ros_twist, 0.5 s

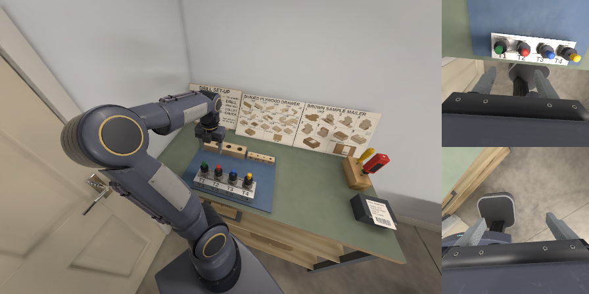R 391 -278 1197, 0 0 -100, 0 -100 0, 110. L 251 450 1137, 0 0 -100, 59 -81 0, 69. Base. Head 54 45. Camera 20 66 1597, 42 57 -71, 80 -59 0

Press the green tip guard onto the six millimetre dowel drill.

right_twist: {linear: {x: 0.000, y: 0.000, z: 0.000}, angular: {x: 0.00, y: 0.00, z: 0.00}}
right_gripper: {position: 0.110}
left_twist: {linear: {x: 0.012, y: -0.023, z: 0.028}, angular: {x: 0.01, y: 0.00, z: 0.00}}
left_gripper: {position: 0.110}
cmd_vel: {linear: {x: 0.000, y: 0.000}, angular: {z: 0.000}}
head: {pan: 0.00, tilt: 0.00}
